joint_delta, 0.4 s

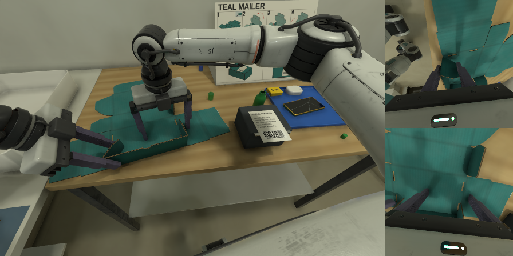R joints 94 17 -94 84 -86 88 -115, 486 -43 15, 1 0 -100, 5 -100 0, 128. L joints 81 58 -79 121 -86 65 -28, 418 111 42, 14 -49 -86, 99 5 13, 50. Torso joints 236. Base. Head -17 49. Camera 143 -23 402, 63 -19 -75, -29 -96 0

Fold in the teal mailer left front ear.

R489502494502498492494500 L485574518495545509414499 T499 B500500500
